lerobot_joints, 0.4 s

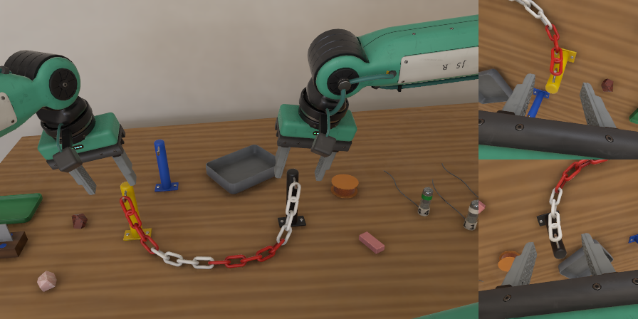R joints 106 25 -99 103 -91 74 -91, 601 -23 929, 28 12 -95, 16 97 17, 60. L joints 103 54 -97 96 97 -75 34, 656 287 934, 23 -21 -95, 16 97 -17, 60. Torso joints 502. Camera 55 190 1305, 84 -17 -52, -23 -97 -5
{"right_j1.pos": 105.8, "right_j2.pos": 25.1, "right_j3.pos": -99.4, "right_j4.pos": 102.6, "right_j5.pos": -91.4, "right_j6.pos": 73.7, "right_j7.pos": -90.9, "right_grip.pos": 54, "left_j1.pos": 102.5, "left_j2.pos": 54.0, "left_j3.pos": -96.6, "left_j4.pos": 96.3, "left_j5.pos": 97.4, "left_j6.pos": -74.5, "left_j7.pos": 33.8, "left_grip.pos": 54, "t1.pos": 502.3}

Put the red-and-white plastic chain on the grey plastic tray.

{"right_j1.pos": 105.4, "right_j2.pos": 25.1, "right_j3.pos": -99.6, "right_j4.pos": 102.5, "right_j5.pos": -91.9, "right_j6.pos": 73.4, "right_j7.pos": -90.9, "right_grip.pos": 54, "left_j1.pos": 102.4, "left_j2.pos": 53.8, "left_j3.pos": -97.2, "left_j4.pos": 96.2, "left_j5.pos": 97.3, "left_j6.pos": -73.7, "left_j7.pos": 33.9, "left_grip.pos": 54, "t1.pos": 501.6}
